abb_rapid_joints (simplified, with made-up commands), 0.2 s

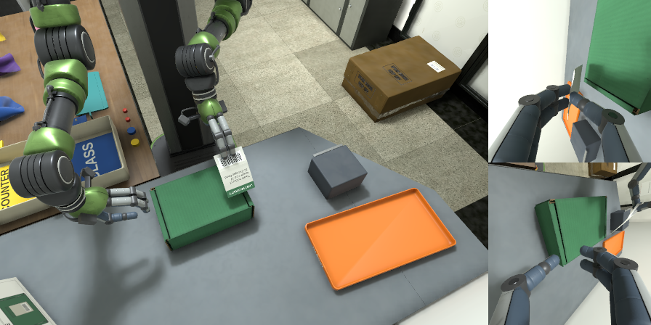R joints 8 26 71 2 -97 -97, 620 -196 153, 0 67 -74, 0 74 67, 30, tips 0 -24 146, 12 23 146, -12 23 146. L joints -33 -5 106 -17 -79 39, 550 47 180, 92 9 -39, -39 -4 -92, 0, tips 0 7 144, 12 -6 146, -12 -6 146. Torso joints 792. Base. Camera 992 -57 821, -52 18 -84, 32 95 0
T_ROB_R: MoveAbsJ [7.6,25.8,71.2,2.0,-97.1,-97.0], v10, fine, tool0;
T_ROB_R: g_MoveTo 30.0;
T_ROB_R: Set_thumb [0.0,-24.0,145.7];
T_ROB_R: Set_index [11.5,23.5,146.3];
T_ROB_R: Set_middle [-11.5,22.7,146.4];
T_ROB_L: MoveAbsJ [-33.2,-5.1,105.8,-16.8,-79.4,38.6], v10, fine, tool0;
T_ROB_L: g_MoveTo 0.0;
T_ROB_L: Set_thumb [0.0,7.0,144.3];
T_ROB_L: Set_index [11.5,-5.8,146.1];
T_ROB_L: Set_middle [-11.5,-5.6,146.2];
Set_torso [792.2];
Set_base [0.0,0.0,0.0];

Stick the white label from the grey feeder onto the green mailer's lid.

T_ROB_R: MoveAbsJ [7.6,25.9,71.1,2.0,-97.1,-97.0], v10, fine, tool0;
T_ROB_R: g_MoveTo 30.3;
T_ROB_R: Set_thumb [0.0,-24.5,145.6];
T_ROB_R: Set_index [11.5,23.7,146.5];
T_ROB_R: Set_middle [-11.5,22.6,145.9];
T_ROB_L: MoveAbsJ [-40.8,3.0,96.3,-18.9,-80.8,45.8], v300, fine, tool0;
T_ROB_L: Set_thumb [0.0,-4.3,138.9];
T_ROB_L: Set_index [11.5,2.7,142.2];
T_ROB_L: Set_middle [-11.5,2.8,142.3];
